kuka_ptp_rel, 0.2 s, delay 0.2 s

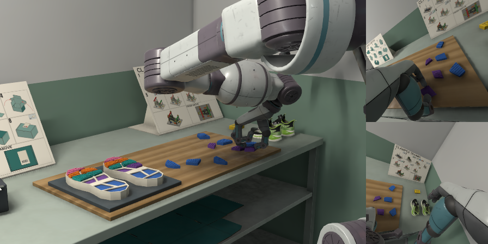R joints 72 48 -49 120 -130 96 -125, 651 -184 333, 0 0 -100, 100 0 0, 119, tips 21 -14 152, 30 130 154, 6 130 155. L joints 79 20 -97 102 42 -107 134, 611 -7 38, -1 0 -100, -62 -78 1, 13, tips 24 -34 133, 26 -80 135, 9 -54 88. Torso joints 556. Base. Camera -873 719 539, 92 -30 -24, -31 -95 0

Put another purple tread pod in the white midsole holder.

R: PTP_REL {A1 -0.12, A2 0.06, A3 -0.02, A4 0.01, A5 0.00, A6 -0.08, A7 0.00}
L: PTP_REL {A1 2.07, A2 7.47, A3 -3.81, A4 6.76, A5 -4.03, A6 7.61, A7 -7.69}
L: GRIP(0.0)
L: SET_middle({middle_x 0.0, middle_y -0.1, middle_z -2.0})
